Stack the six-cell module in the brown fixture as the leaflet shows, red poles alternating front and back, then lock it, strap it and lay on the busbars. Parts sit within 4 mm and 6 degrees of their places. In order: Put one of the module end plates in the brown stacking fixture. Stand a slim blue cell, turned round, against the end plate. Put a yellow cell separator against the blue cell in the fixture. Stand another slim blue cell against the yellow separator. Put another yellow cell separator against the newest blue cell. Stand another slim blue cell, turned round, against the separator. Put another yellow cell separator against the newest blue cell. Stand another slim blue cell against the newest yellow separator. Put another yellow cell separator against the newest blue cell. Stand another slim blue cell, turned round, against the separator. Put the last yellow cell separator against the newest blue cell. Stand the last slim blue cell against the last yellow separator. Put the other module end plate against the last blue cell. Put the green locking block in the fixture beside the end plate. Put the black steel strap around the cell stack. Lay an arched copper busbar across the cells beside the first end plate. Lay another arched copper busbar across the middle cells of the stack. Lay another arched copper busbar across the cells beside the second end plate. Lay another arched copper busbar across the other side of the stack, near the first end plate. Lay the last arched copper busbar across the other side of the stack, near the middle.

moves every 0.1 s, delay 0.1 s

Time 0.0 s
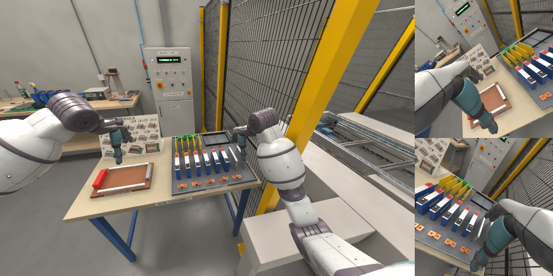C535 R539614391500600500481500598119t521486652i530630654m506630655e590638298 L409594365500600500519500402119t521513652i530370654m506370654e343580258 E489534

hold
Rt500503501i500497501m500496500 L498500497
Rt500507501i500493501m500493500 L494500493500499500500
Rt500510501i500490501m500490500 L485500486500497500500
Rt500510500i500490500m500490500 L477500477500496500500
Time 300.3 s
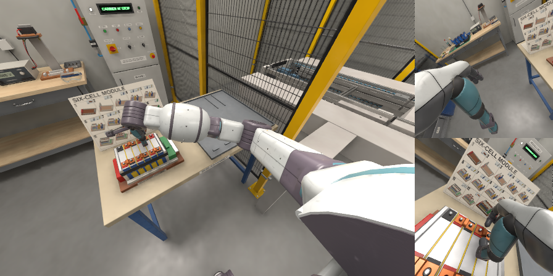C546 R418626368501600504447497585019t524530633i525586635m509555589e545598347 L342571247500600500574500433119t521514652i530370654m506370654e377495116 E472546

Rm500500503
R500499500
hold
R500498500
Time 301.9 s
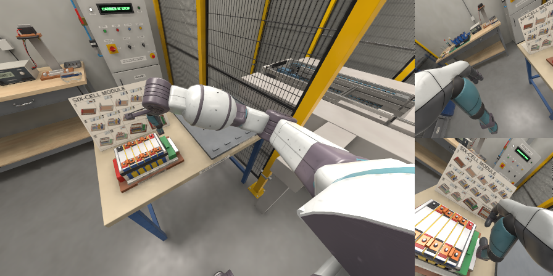C546 R443607369500600504447496585019t524531633i525586635m509555593e566589351 L342571247500600501574500433119t521514652i530370654m506370654e377495116 E472546

R536489501
R536490502500500499500
R535493501
R534494501
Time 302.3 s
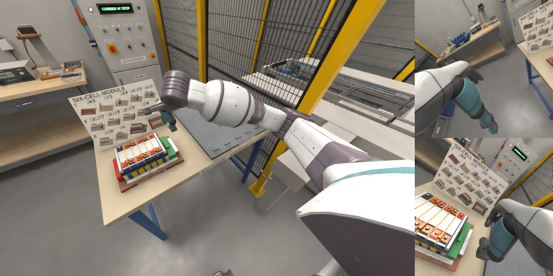C546 R458603369500600504447497585019t524531633i525586635m509555593e580586349 L342571247500600501574500433119t521514652i530370654m506370654e377495116 E472546

R531496500e534490493
R527497501500500500500
R519497501
R512499500
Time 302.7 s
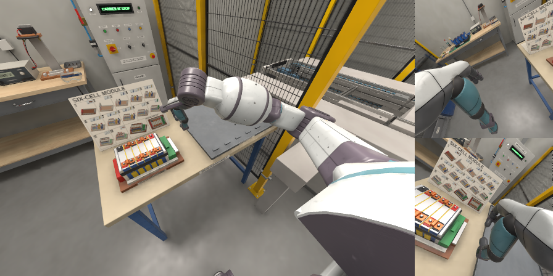C546 R469602370500600505447496585019t524531633i525586635m509555593e593583347 L342571247500600501574500433119t521514652i530370654m506370654e377495116 E472546

R505500500
hold
hold
hold
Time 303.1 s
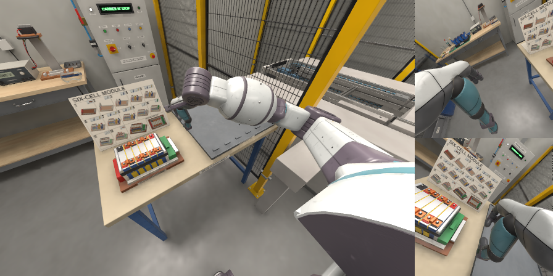C546 R472601370501600504447497585019t524531633i525586635m509555593e596582345 L342571247500600500574500433119t521514652i530370654m506370654e377495116 E472546

hold
hold
hold
R500500500
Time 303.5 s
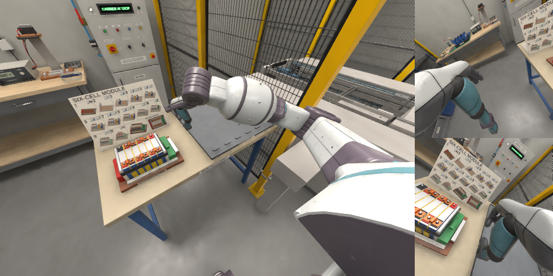C546 R472601370501600504447497585019t524531633i525586635m509555593e596582345 L342571247500600500574500433119t521514652i530370654m506370654e377495116 E472546

hold
hold
hold
